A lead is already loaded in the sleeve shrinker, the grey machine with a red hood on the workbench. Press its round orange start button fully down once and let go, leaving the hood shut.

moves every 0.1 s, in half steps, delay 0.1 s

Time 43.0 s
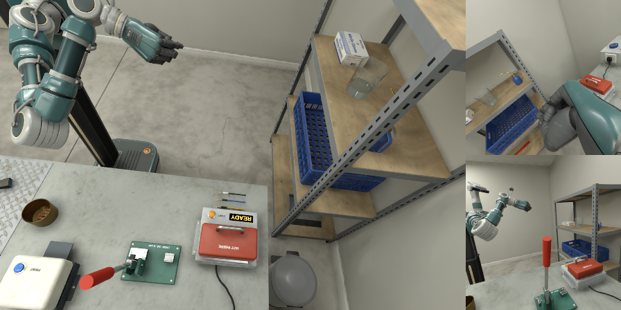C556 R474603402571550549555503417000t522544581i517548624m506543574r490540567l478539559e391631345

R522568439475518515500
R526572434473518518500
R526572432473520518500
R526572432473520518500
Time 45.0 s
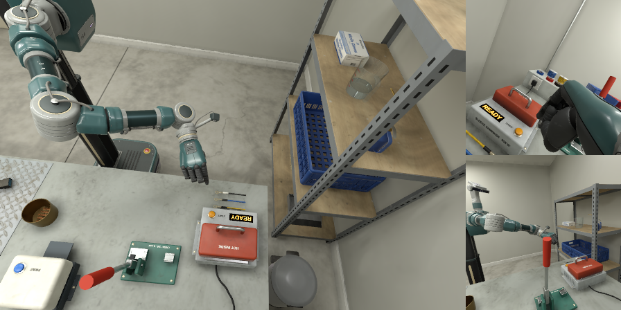C556 R498673335531583453514448416000t521544581i517548624m506543574r490540566l478539559e406623351

R512578465479516515500e572532562
R507566476483512511500e562530559
R503550486486508509500e547526551
R500538494490506507500e530526540
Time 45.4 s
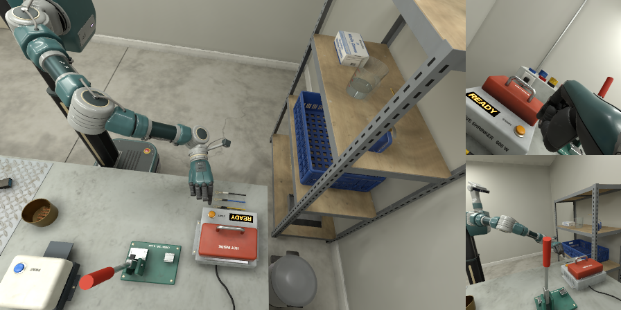C556 R501690324515576437511435425000t521544581i517548624m506543574r490540566l478539559e419628362

R498522498494504504500e524522529
hold
hold
hold
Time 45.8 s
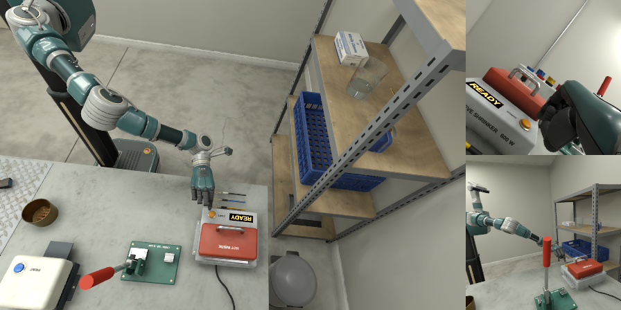C556 R502696322510573433511432428000t521544581i517548624m506543574r490540566l478539559e424632368

hold
hold
R496496504
hold
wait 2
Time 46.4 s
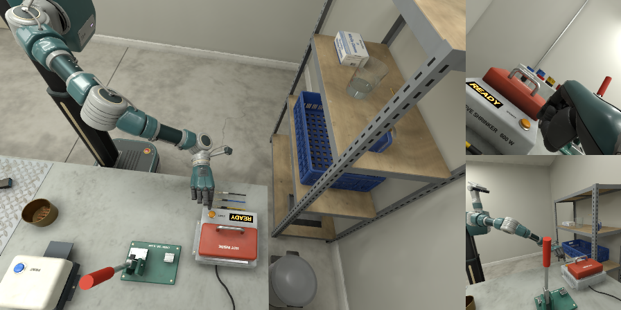C556 R501695323510573433511432427000t521544581i517548624m506543574r490540566l478539559e424631367

R504506496
R510516491
R509524489
R506526494
R502526498
